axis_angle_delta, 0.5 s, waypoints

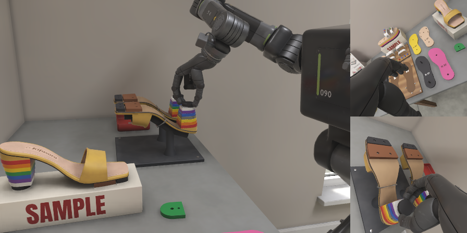R 405 -215 166, 2 -2 -100, 57 -82 3, 31, tips 15 23 124, 24 69 125, 6 69 126, -10 40 66, -21 39 60. L 326 267 314, 0 0 -100, -100 0 0, 96, tips 15 12 123, 21 -106 124, 4 -106 125, -13 -107 122, -28 -104 102. Base. Camera 708 535 343, -32 -91 -27, -94 33 1

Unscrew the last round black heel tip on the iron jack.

right position: -0.1 -0.2 -0.1; rotation: 0.00 0.01 1.00 56.8; gripper: 1.4; thumb: 0.1 1.0 -0.2; index: -0.1 -0.4 -0.1; middle: 0.0 -0.6 -0.2; ring: 0.0 0.0 -0.3; little: 0.1 0.1 -0.2
left position: -0.1 -0.2 0.1
base: 0.0 0.0 0.0
